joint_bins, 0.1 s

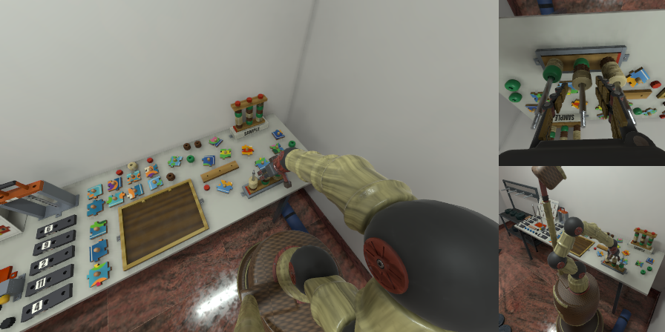R joints 3 -36 61 111 24 23 -41, 458 22 126, 39 13 -91, -32 95 0, 60. Torso joints 91. Base. Head -9 56. Camera 45 180 831, 55 -9 -83, -16 -99 0

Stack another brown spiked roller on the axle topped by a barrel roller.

128 127 118 128 121 138 136 117 128 128 128 128 128 128
